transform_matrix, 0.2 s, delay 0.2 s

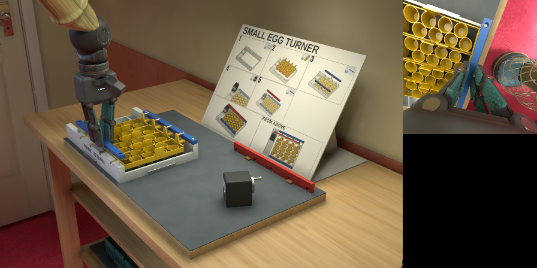R 627 -364 95, 0 0 -100, -95 33 0, 13. Camera -108 -1208 573, 73 56 -40, 60 -80 -2
matrix: -0.326 -0.945 -0.002 0.627 -0.945 0.326 -0.002 -0.364 0.002 0.001 -1.000 0.095; gripper: 0.013

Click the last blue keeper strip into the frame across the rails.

gripper: 0.007
